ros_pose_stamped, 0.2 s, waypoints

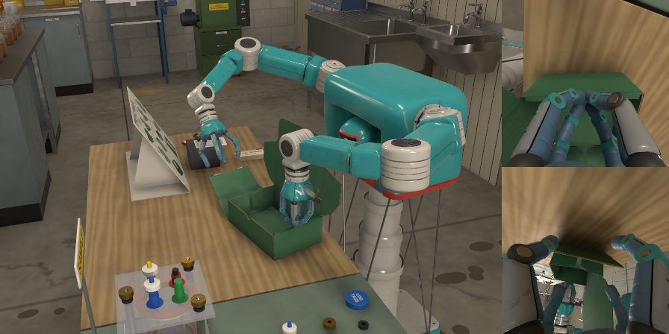R 485 -196 125, -9 59 -80, -93 24 29, 86, tips 0 -50 124, 49 0 123, 0 50 124, -49 0 123. L 415 195 92, 1 1 -100, 58 81 2, 5, tips 0 9 123, 9 0 123, 0 -9 123, -9 0 124. Base. Camera 911 1197 777, -32 -85 -43, -93 37 -3
right_pose: {position: {x: 0.4846, y: -0.1957, z: 0.1253}, orientation: {x: -0.546, y: 0.777, z: 0.282, w: 0.138}}
right_gripper: {position: 0.0862}
right_thumb: {thumb_x: 0.0000, thumb_y: -0.0499, thumb_z: 0.1236}
right_index: {index_x: 0.0491, index_y: 0.0000, index_z: 0.1226}
right_middle: {middle_x: 0.0000, middle_y: 0.0497, middle_z: 0.1238}
right_ring: {ring_x: -0.0492, ring_y: 0.0000, ring_z: 0.1227}
left_pose: {position: {x: 0.4154, y: 0.1954, z: 0.0924}, orientation: {x: 0.306, y: 0.952, z: 0.006, w: 0.006}}
left_gripper: {position: 0.0053}
left_thumb: {thumb_x: 0.0000, thumb_y: 0.0093, thumb_z: 0.1231}
left_index: {index_x: 0.0093, index_y: 0.0000, index_z: 0.1230}
left_middle: {middle_x: 0.0000, middle_y: -0.0094, middle_z: 0.1228}
left_ring: {ring_x: -0.0094, ring_y: 0.0000, ring_z: 0.1237}
base: {forward: 0.0000, left: 0.0000, turn_left: 0.000}

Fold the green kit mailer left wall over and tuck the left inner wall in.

right_pose: {position: {x: 0.4889, y: -0.2125, z: 0.0919}, orientation: {x: -0.447, y: 0.825, z: 0.328, w: 0.112}}
right_thumb: {thumb_x: 0.0000, thumb_y: -0.0500, thumb_z: 0.1235}
right_index: {index_x: 0.0496, index_y: 0.0000, index_z: 0.1223}
right_middle: {middle_x: 0.0000, middle_y: 0.0500, middle_z: 0.1229}
right_ring: {ring_x: -0.0496, ring_y: 0.0000, ring_z: 0.1224}
left_pose: {position: {x: 0.4133, y: 0.1936, z: 0.0820}, orientation: {x: 0.306, y: 0.952, z: 0.001, w: 0.002}}
left_gripper: {position: 0.0044}
left_thumb: {thumb_x: 0.0000, thumb_y: 0.0097, thumb_z: 0.1227}
left_index: {index_x: 0.0231, index_y: 0.0000, index_z: 0.1292}
left_middle: {middle_x: 0.0000, middle_y: -0.0092, middle_z: 0.1225}
left_ring: {ring_x: -0.0094, ring_y: 0.0000, ring_z: 0.1231}
base: {forward: 0.0000, left: 0.0000, turn_left: 0.001}
